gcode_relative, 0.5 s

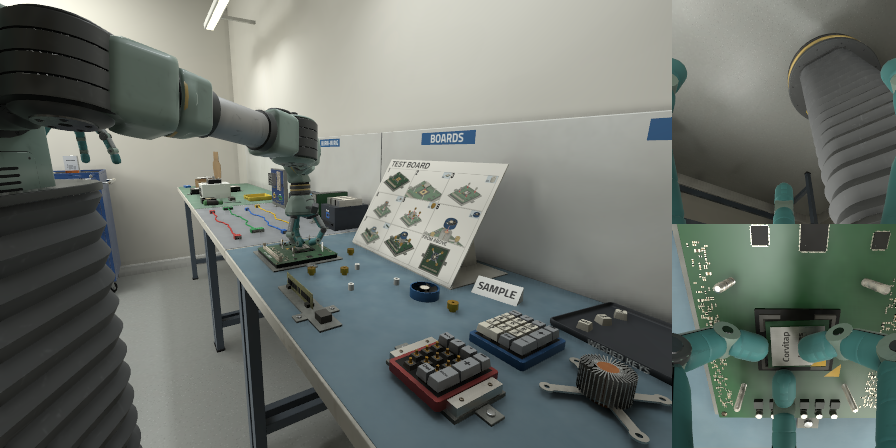R 600 -401 25, -9 -5 -99, 0 100 -5, 24, tips 0 -21 132, 17 10 132, -17 10 132. L 444 90 283, 0 0 -100, 0 -100 0, 142, tips 0 82 147, 71 -41 147, -71 -41 147. Base. Camera -321 -502 300, 97 1 -22, 1 -100 -1

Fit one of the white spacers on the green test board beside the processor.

T1 G91 G1 X-1.4 Y-0.4 Z1.0 A0.0 B0.0 C0.0 S26.3
T1 M100 (index) 1.4 0.0 1.0
T1 M100 (middle) -1.4 1.0 1.0
